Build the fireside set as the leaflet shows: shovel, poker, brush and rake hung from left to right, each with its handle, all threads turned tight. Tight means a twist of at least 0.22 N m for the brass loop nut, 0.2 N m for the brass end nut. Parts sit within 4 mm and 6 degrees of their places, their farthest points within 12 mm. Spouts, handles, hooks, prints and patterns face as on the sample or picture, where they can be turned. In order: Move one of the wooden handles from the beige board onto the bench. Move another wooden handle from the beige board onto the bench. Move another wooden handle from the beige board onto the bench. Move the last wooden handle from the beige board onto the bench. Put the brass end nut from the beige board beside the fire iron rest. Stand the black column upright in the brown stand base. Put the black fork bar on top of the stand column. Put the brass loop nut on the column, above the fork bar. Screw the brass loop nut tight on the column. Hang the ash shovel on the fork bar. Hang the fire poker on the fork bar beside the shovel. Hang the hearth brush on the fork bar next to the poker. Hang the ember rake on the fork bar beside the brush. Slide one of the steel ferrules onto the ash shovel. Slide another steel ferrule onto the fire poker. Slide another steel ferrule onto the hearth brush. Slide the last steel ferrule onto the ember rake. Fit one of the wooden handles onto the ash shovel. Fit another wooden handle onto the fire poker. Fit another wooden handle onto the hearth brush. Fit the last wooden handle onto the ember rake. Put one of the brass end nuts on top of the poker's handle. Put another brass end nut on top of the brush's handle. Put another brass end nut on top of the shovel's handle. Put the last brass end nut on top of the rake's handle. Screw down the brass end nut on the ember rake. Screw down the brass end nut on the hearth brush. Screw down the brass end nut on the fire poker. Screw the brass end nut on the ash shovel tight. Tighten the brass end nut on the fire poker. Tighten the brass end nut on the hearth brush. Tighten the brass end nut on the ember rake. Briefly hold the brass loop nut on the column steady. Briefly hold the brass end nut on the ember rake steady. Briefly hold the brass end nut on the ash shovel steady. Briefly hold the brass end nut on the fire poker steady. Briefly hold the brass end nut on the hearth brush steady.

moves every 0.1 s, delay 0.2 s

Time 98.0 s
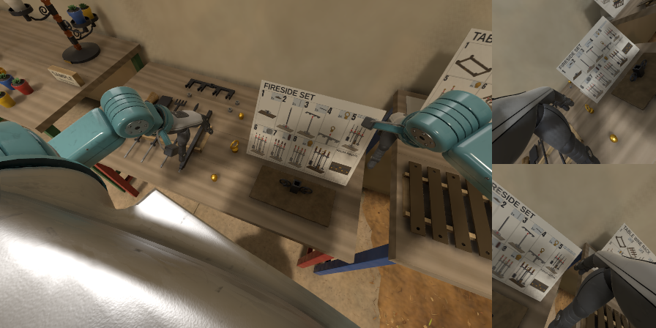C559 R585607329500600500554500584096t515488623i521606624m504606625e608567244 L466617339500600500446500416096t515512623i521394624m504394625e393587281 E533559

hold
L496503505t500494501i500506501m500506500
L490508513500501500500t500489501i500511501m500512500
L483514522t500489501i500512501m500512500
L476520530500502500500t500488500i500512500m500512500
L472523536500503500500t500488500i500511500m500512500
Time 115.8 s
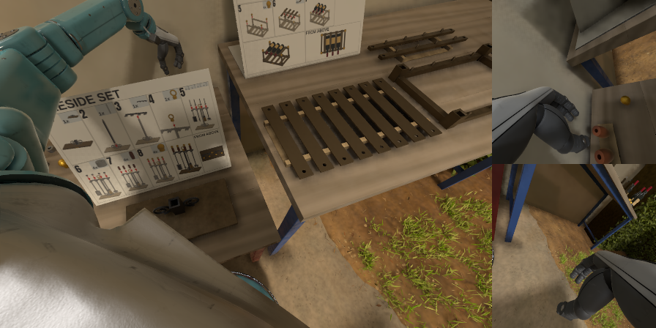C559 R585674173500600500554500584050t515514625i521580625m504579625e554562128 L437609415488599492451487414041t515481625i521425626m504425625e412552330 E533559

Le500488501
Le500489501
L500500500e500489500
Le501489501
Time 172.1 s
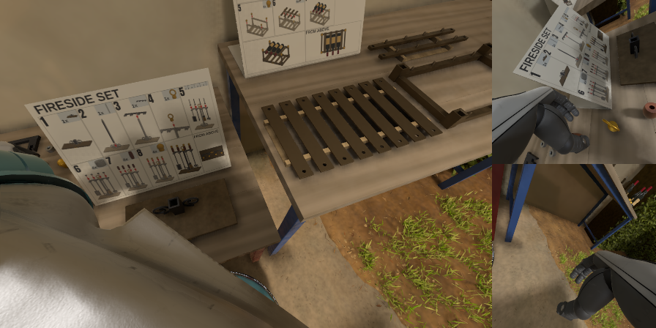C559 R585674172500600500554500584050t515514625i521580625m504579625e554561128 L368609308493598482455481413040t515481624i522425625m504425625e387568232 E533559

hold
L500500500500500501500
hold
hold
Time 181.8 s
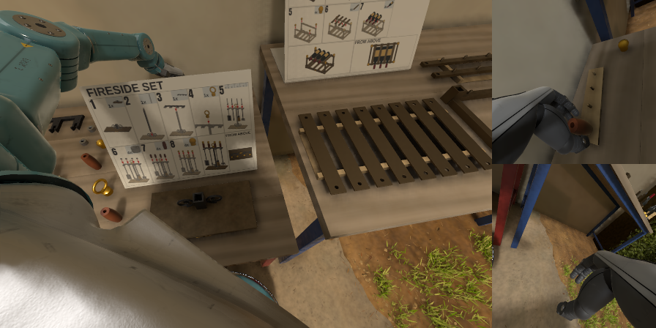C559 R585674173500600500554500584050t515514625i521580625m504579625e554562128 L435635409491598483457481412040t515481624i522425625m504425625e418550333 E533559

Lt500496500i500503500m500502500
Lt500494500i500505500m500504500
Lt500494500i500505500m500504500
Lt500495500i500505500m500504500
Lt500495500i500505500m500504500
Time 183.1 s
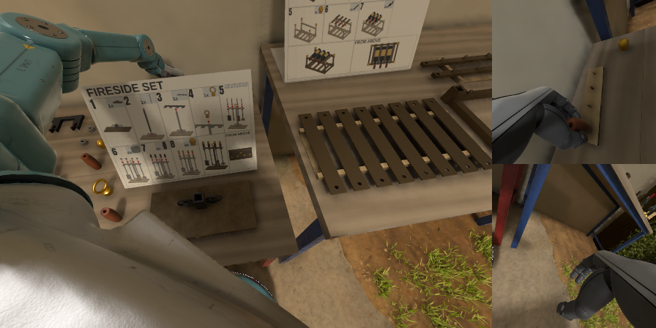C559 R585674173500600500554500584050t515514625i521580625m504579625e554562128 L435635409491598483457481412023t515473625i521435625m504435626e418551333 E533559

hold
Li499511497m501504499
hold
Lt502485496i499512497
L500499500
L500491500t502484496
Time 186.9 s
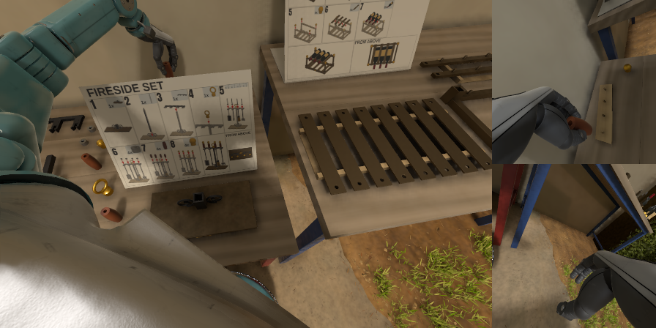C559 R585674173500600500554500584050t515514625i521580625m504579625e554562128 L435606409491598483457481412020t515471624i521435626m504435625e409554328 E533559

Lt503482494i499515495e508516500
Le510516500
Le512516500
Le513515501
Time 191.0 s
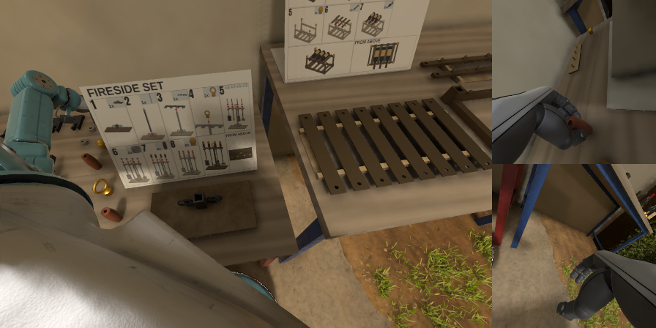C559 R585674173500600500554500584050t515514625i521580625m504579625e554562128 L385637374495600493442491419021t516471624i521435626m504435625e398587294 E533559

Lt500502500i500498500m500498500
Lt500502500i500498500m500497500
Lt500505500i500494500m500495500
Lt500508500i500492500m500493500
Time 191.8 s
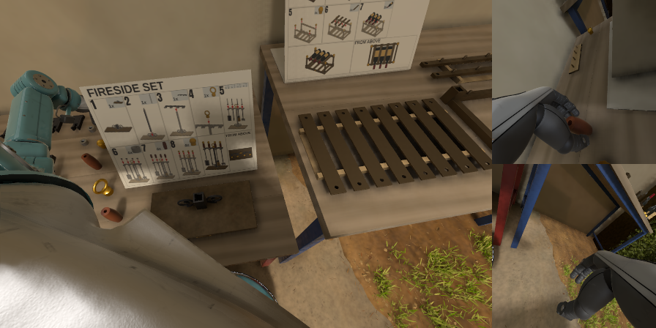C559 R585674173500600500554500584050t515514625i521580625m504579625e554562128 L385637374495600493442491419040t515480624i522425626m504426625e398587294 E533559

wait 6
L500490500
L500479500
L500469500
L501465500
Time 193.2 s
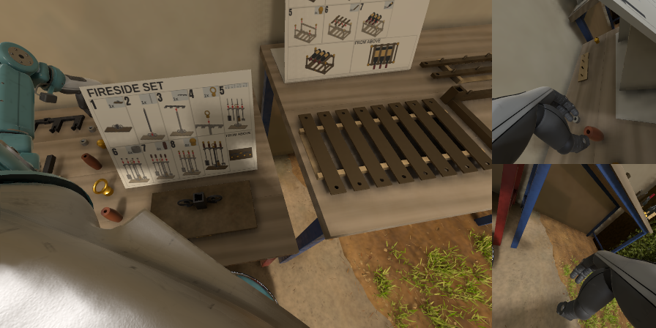C559 R585674173500600500554500584050t515514625i521580625m504579625e554562128 L387619375495600492445490417040t515481624i521425625m504426625e394583294 E533559

L524460519493488499500
L523464517494489499500
L518472513495491499500
L512481509496493500500
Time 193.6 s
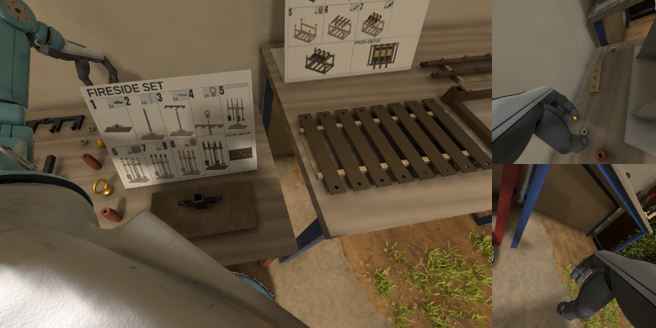C559 R585674173500600500554500584050t515514625i521580625m504579625e554562128 L396601382498598481458482411040t515481624i521425625m504426625e393574303 E533559

L505490505
hold
L500500500
hold
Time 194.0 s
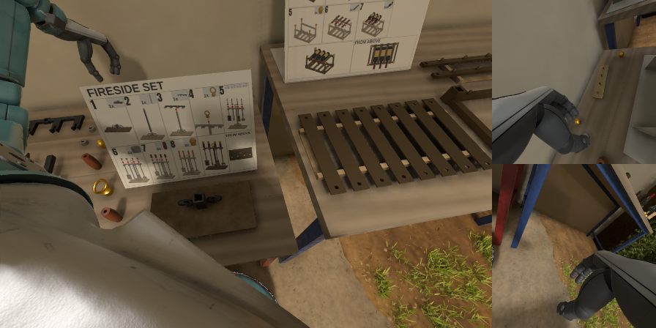C559 R585674173500600500554500584050t515514625i521580625m504579625e554562128 L400594385499597477466478409040t515481624i521425625m504426625e394568309 E533559

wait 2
B500500496
B500500485
B500500469
B500500454
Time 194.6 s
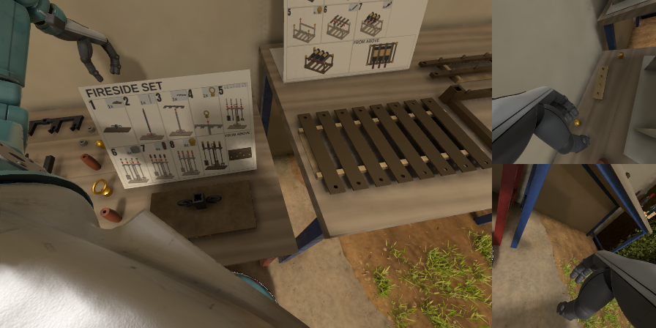C559 R585674173500600500554500584050t515514625i521580625m504579625e554562128 L401594385500597477466478409040t515481624i521425625m504426625e393568308 E533559

B500501442
B500501434
B500501431
B500500433
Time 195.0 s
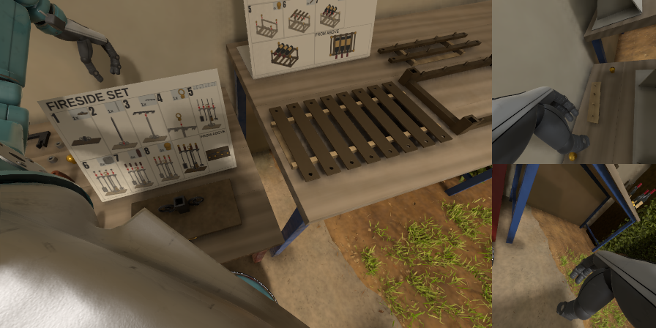C559 R585674173500600500554500584050t515514625i521580625m504579625e556562130 L401594385499597477466478409040t515481624i521425625m504426625e391568306 E533559

B500500439
B500500448
B500501461
B500501476
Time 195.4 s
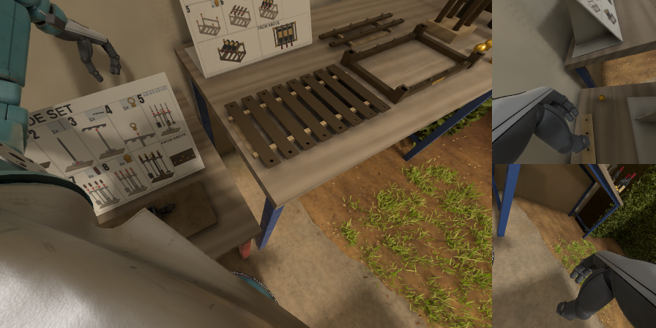C559 R585674173500600500554500584050t515514625i521580625m504579625e555562129 L400594385499597477466478409040t515481624i521425625m504426625e392568307 E533559

hold
hold
hold
hold
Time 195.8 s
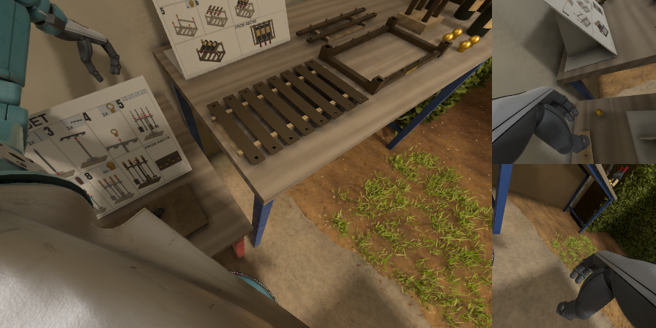C559 R585674173500600500554500584050t515514625i521580625m504579625e554562128 L400594385499597477466478409040t515481624i521425625m504426625e394568309 E533559

hold
L506505504499496500500
L512511509497492501500
L519517515495488501500
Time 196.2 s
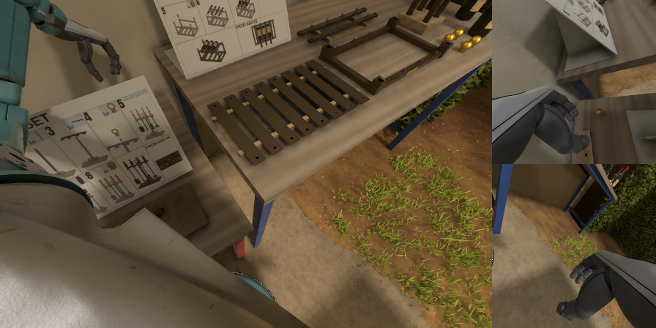C559 R585674173500600500554500584050t515514625i521580625m504579625e554562128 L401594385500597477466478408040t515481624i521425625m504426625e394568309 E533559

L523520518494486501500
L524522519494484501500
L523521518494485502500
L519517514495488501500
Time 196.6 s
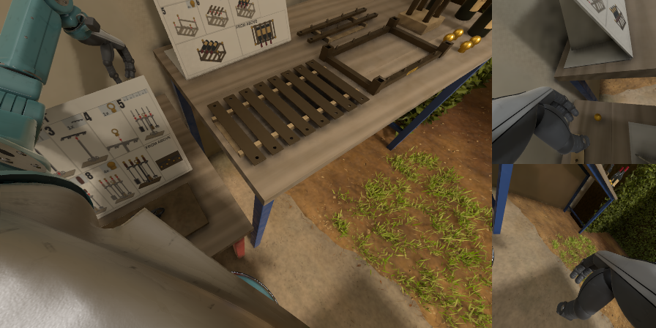C559 R585674173500600500554500584050t515514625i521580625m504579625e554562128 L409601391503595469483470406040t515481624i521425625m504426625e398567314 E533559

L513511510497492501500
L507506505499496501500
hold
L500500500
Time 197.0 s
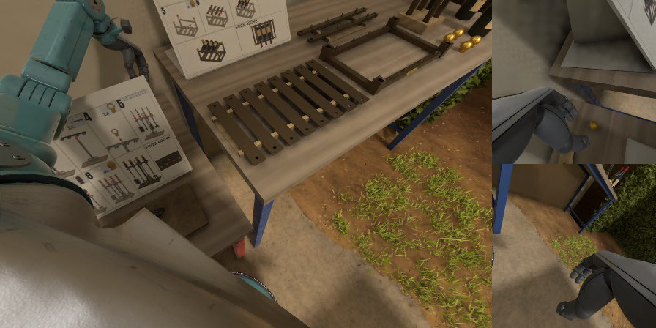C559 R585674173500600500554500584050t515514625i521580625m504579625e554562128 L416607396507593464499464407040t515481624i521425625m504426625e406568321 E533559

hold
hold
hold
Le496497499
Le490489498
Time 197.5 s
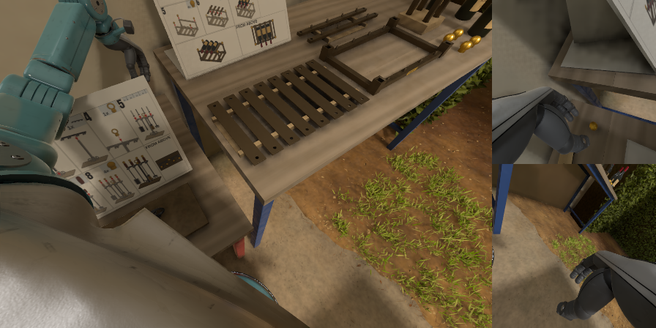C559 R585674173500600500554500584050t515514625i521580625m504579625e554562128 L417608396506593464499464407040t515481624i521425625m504426625e407568321 E533559

Le487483498
Le487480498
Le488480498
Le490481499
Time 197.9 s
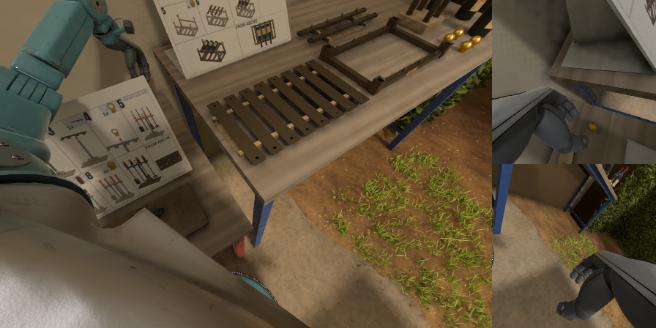C559 R585674173500600500554500584050t515514625i521580625m504579625e554562128 L417608396506593464499464407040t515481624i521425625m504426625e404564320 E533559

Le492482500
Le494483500
Le495484499
Le497487501
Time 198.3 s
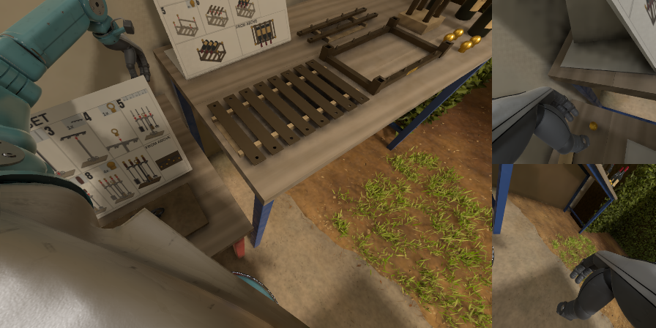C559 R585674173500600500554500584050t515514625i521580625m504579625e554562128 L416607396506593464499464407040t515481624i521425625m504426625e399556320 E533559

Le498488501
Le498488501
hold
Le499491501
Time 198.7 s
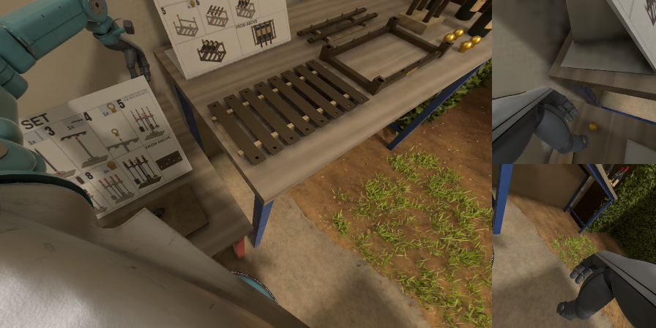C559 R585674173500600500554500584050t515514625i521580625m504579625e554562128 L417608396506593464499464407040t515481624i521425625m504426625e398550320 E533559

hold
Le500490502
hold
Le500490501
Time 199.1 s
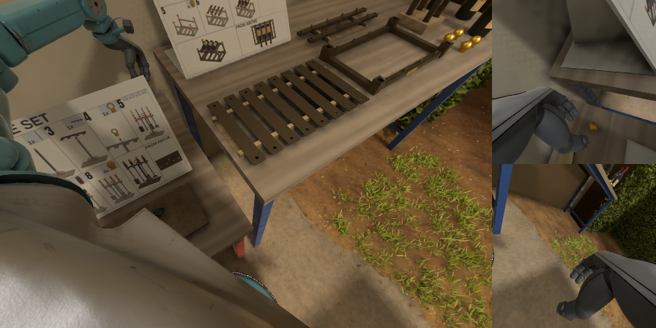C559 R585674173500600500554500584050t515514625i521580625m504579625e554562128 L417607396506593464499464407040t515481624i521425625m504426625e397546321 E533559

hold
Le500491500
hold
Le501491502
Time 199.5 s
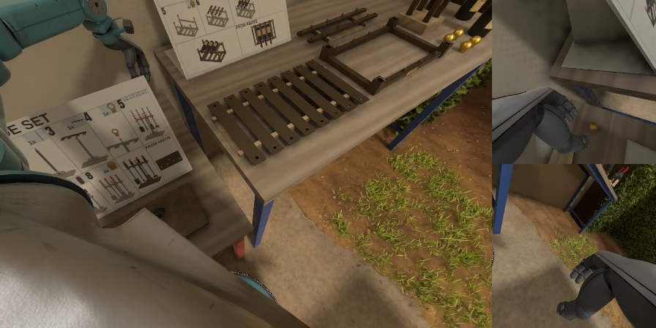C559 R585674173500600500554500584050t515514625i521580625m504579625e554562128 L417608396506593464499464407040t515481624i521425625m504426625e398543321 E533559

hold
Le501491501
hold
Le502491502
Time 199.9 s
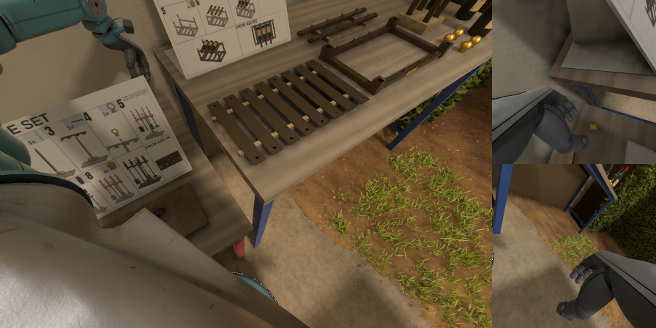C559 R585674173500600500554500584050t515514625i521580625m504579625e554562128 L417607396507593464499464407040t515481624i521425625m504426625e398540321 E533559

hold
hold
hold
hold
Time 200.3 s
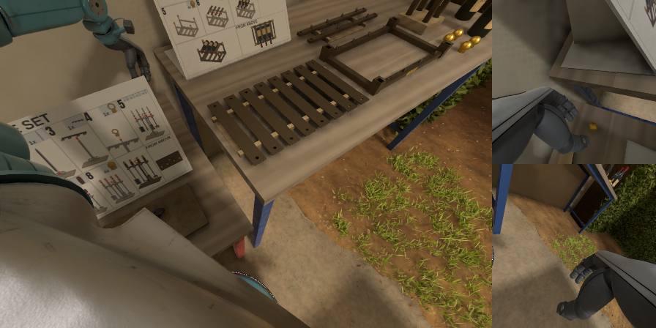C559 R585675173500600500554500584050t515514625i521580625m504579625e554562128 L417608396507593464499464407040t515481624i521425625m504426625e399537322 E533559

L499511500
L499522500
L499531500
L500534500
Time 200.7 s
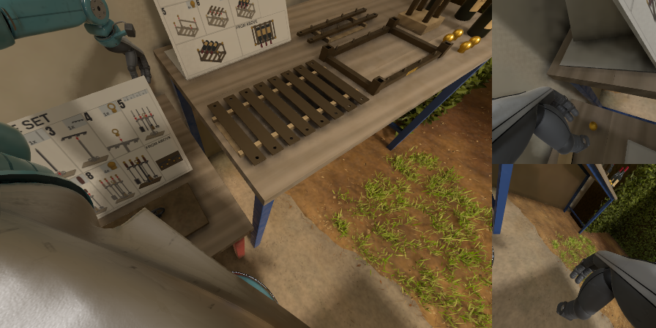C559 R585675173500600500554500584050t515514625i521580625m504579625e554562128 L416611396506593464499464407040t515481624i521425625m504426625e399537323 E533559

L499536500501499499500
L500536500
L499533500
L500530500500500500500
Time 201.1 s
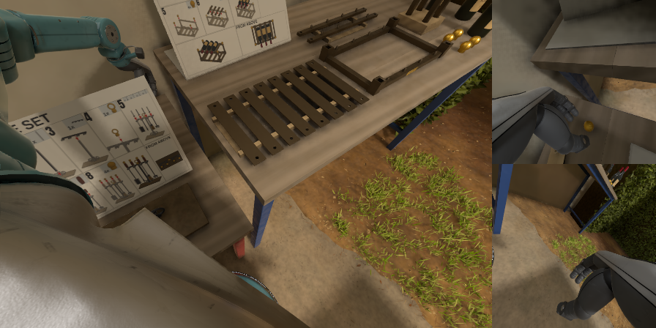C559 R585674173500600500554500584050t515514625i521580625m504579625e554562128 L416625396507593464500464407040t515481624i521425625m504426625e402542325 E533559

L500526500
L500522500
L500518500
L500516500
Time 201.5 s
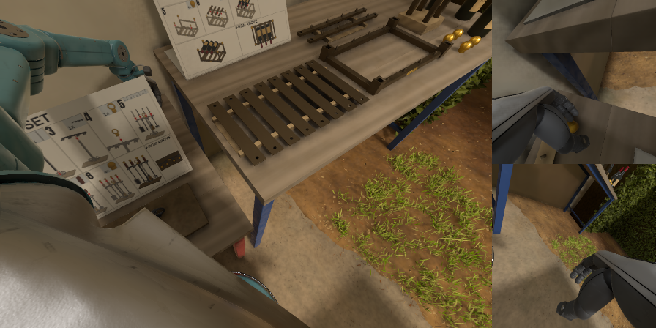C559 R585674173500600500554500584050t515514625i521580625m504579625e554562128 L416638396508593464500464407040t515481624i521425625m504426625e407548328 E533559

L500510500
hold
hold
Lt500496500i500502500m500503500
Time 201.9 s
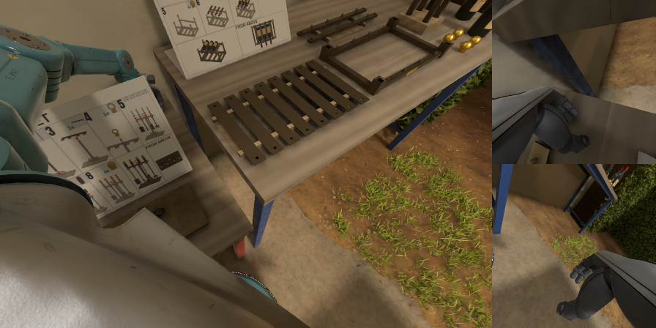C559 R585674173500600500554500584050t515514625i521580625m504579625e554562128 L416643396507593464500464407040t515481624i521425625m504426625e411553329 E533559

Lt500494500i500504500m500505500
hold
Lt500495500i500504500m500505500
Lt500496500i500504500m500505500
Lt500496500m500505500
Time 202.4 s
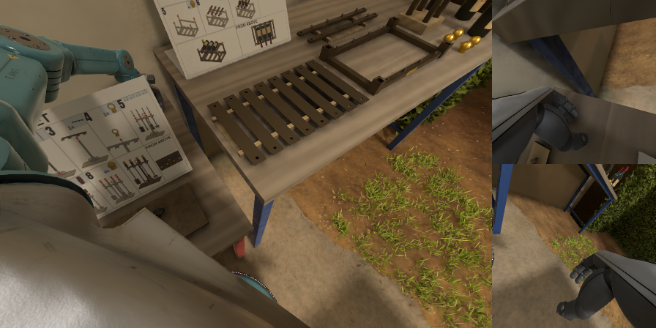C559 R585674173500600500554500584050t515514625i521580625m504579625e554562128 L416643396507593464500464407032t515476624i521428625m504430625e411553329 E533559

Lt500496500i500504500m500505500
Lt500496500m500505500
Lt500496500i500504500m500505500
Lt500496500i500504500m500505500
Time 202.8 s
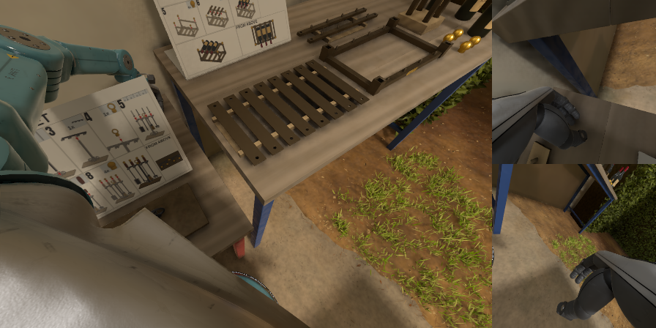C559 R585674173500600500554500584050t515514625i521580625m504579625e554562128 L416643396507593464500464407022t515471624i521432625m504436625e411553329 E533559

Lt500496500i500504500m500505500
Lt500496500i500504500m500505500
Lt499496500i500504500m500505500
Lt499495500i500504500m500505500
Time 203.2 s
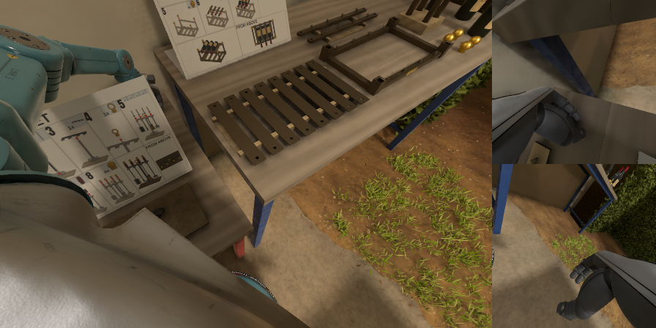C559 R585674173500600500554500584050t515514625i521580625m504579625e554562128 L416643396507593464500464407011t516466624i521437625m504442625e411553329 E533559

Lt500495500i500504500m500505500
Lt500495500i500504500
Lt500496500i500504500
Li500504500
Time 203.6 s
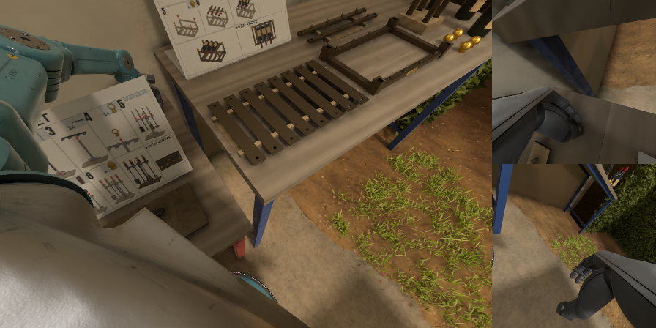C559 R585674173500600500554500584050t515514625i521580625m504579625e554562128 L416643396507593464500464407001t515461625i521442625m504448626e411553329 E533559

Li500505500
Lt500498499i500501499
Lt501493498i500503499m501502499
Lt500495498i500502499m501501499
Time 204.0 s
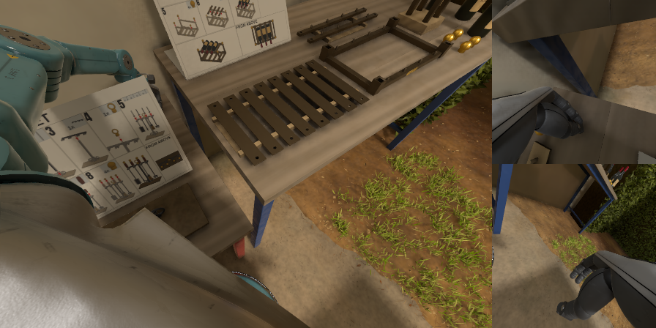C559 R585674173500600500554500584050t515514625i521580625m504579625e554562128 L416643396507593464500464407000t515458625i521446626m504450626e411553329 E533559

L500498500i500502499m500501499
L500490500t500503500i500497500m500495500
L499480500t500515501i500486501m500486501
L499470500500501500500t500523501i500480501m500482501
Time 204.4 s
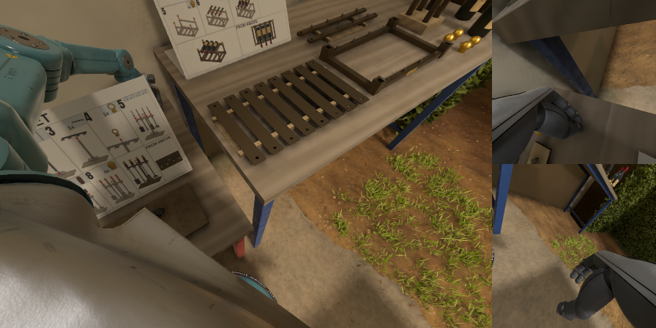C559 R585674173500600500554500584050t515514625i521580625m504579625e554562128 L416642396507593464500464407000t515457624i521446625m504450625e410552329 E533559

L497464501501503501500t500520500i500483500m500481500
L492464504503507503500i500491499
L486466505505510505500
L483470506507513506500
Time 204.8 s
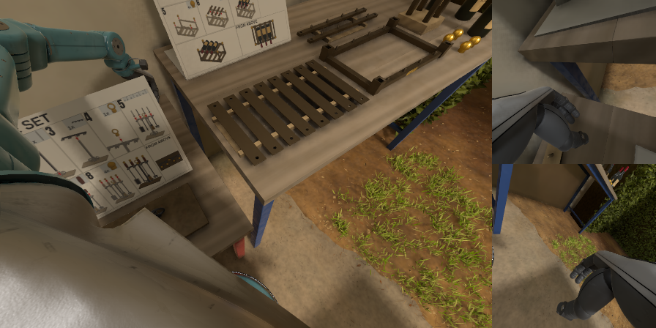C559 R585674173500600500554500584050t515514625i521580625m504579625e554562128 L415629397505594466497466406035t515478625i521427626m504429626e405546326 E533559

L482472507507515507500
L481474508507515507500
L481475508507514507500
L481475507507514506500
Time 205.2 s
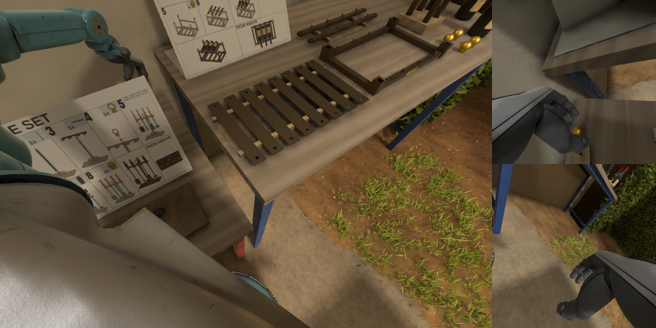C559 R585674173500600500554500584050t515514625i521580625m504579625e554562128 L407617400490596475481474405040t515481624i521425625m504425625e399541322 E533559

L482476507507514506500
L486482505506511505500
L491488503504507504500
L495494502
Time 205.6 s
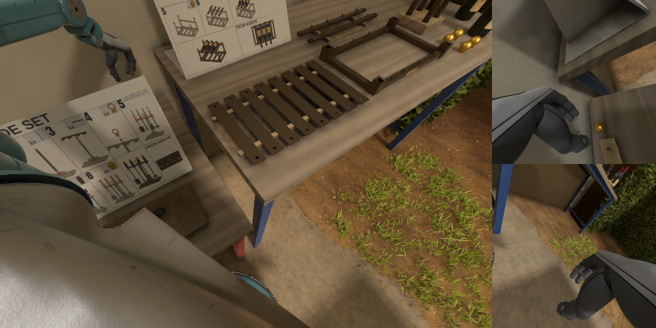C559 R585674173500600500554500584050t515514625i521580625m504579625e554562128 L399606403478597489464481408040t515481624i521425625m504425625e395540318 E533559

L498498501500501500500
hold
L501500500500500500500
hold
